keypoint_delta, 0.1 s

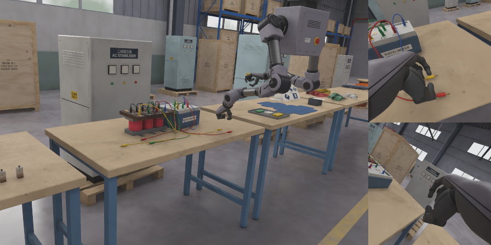R 519 268 2316, -59 80 10, -77 -60 21, 10, tips 15 29 108, 22 64 110, 5 43 75, -11 40 66, -27 38 59. L 309 463 1883, 36 89 26, 73 -10 -68, 10, tips 15 -29 109, 22 -64 110, 5 -44 74, -11 -40 66, -27 -37 60. Base. Camera 552, 2 26 97, 100 -7 0

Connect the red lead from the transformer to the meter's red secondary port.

R500500500497497502504503500t500500500i499500500m500500501r500500500l500500500 L517539485509495504502497509t500500500i500500500m500500500r500500500l500499500 B500500500
